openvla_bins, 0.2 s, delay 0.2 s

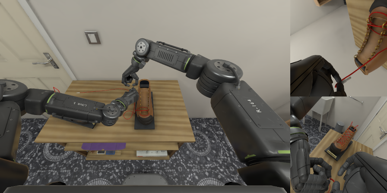R -71 -53 561, 13 82 55, -98 1 21, 6, tips 15 26 90, 15 53 92, 5 36 62, -8 34 56, -18 33 50. L -77 -27 583, -21 -57 80, -98 10 -18, 0, tips 15 -31 90, 16 -44 92, 6 -37 57, -8 -34 51, -18 -33 46. Base. Head 0 50. Camera 714, 0 -64 -77

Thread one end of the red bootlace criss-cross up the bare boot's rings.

136 127 130 133 136 143 18 128 128 128 128 128 128 128 128 128 128 128 128 128 128 128 127 130 132 114 136 104 0 128 128 128 128 128 128 128 128 128 128 128 128 128 128 128 128 128 128 128 128
